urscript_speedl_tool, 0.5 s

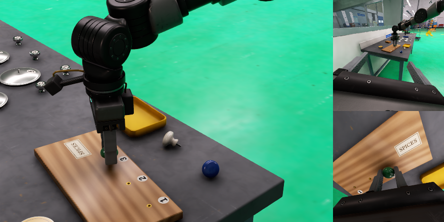R -103 544 823, 0 100 0, -23 0 97, 31. L 450 380 500, -92 7 38, 39 26 88, 110. Camera 586, 0 49 87, 100 0 0

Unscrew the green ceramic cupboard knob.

speedl(in_tool([0.000, 0.000, 0.000, 0.00, 0.00, 0.32]), a=5) # right
rq_move(149) # right
speedl(in_tool([0.000, 0.000, 0.000, 0.00, 0.00, 0.00]), a=5) # left
rq_move(0) # left
